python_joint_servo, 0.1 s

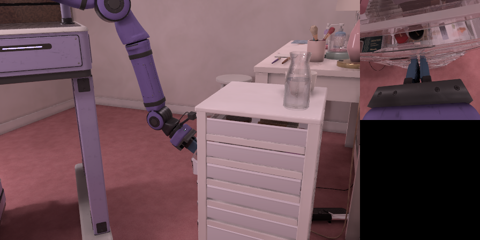R joints -88 102 -4 65 -135 43 -7, 380 624 22, 53 62 -58, 75 -66 0, 6. Camera 1372 210 504, -89 31 -32, 33 94 -3
arm.servo_j([-1.536, 1.785, -0.073, 1.135, -2.353, 0.743, -0.125])
arm.gripper.move(0.006)

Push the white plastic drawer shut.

arm.servo_j([-1.526, 1.792, -0.078, 1.105, -2.348, 0.721, -0.141])
arm.gripper.move(0.003)
